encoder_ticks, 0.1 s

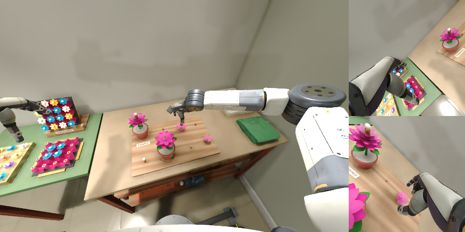R joints 92 30 -104 101 -122 53 -120, 582 -31 164, -1 1 -100, 91 42 -1, 43, tips 15 7 124, 15 88 126, 6 43 74, -10 40 66, -22 39 59. L joints 55 112 -46 120 97 -58 15, 403 478 334, 0 0 -100, -100 0 0, 96, tips 15 12 123, 21 -106 124, 4 -106 125, -13 -107 122, -28 -104 102. Torso joints 726. Base. Head -1 45. Camera 131 -1 640, 71 -1 -71, -2 -100 0
3095,2390,864,3195,658,2654,680,43,15,7,124,15,88,126,6,43,74,-10,40,66,-22,39,59,2675,3324,1530,3409,3155,1391,2223,96,15,12,123,21,-106,124,4,-106,125,-13,-107,122,-28,-104,102,726,0,0,2048,2037,2561

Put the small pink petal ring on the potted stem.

3052,2378,849,3107,628,2612,666,41,15,9,124,15,87,125,6,43,74,-10,40,66,-21,39,59,2676,3324,1529,3409,3156,1391,2223,96,15,12,123,21,-106,124,4,-106,125,-13,-107,122,-28,-104,102,726,0,0,2048,2038,2560
